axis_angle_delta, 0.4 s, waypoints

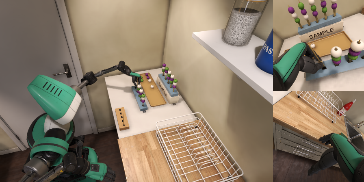R 401 -356 93, 0 0 -100, 100 0 0, 96, tips 15 -12 123, 21 106 124, 4 106 125, -13 107 122, -28 104 102. L 649 357 64, 12 -31 -94, -95 -32 -2, 0, tips 15 -37 124, 17 -51 125, 6 -45 63, -10 -42 57, -22 -41 52. Base. Camera 541 -723 988, 7 74 -67, 100 -9 0

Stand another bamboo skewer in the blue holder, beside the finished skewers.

right position: 0.0 0.0 0.0; rotation: -0.07 -0.51 0.85 0.1
left position: -0.2 0.0 -0.6; rotation: 0.25 -0.31 0.92 2.3; gripper: 0.0; thumb: 0.1 -0.7 -0.2; index: 0.2 0.7 -0.2; middle: 0.0 0.0 0.0; ring: 0.0 0.1 0.0; little: 0.0 0.0 0.0
base: 0.0 0.0 0.0
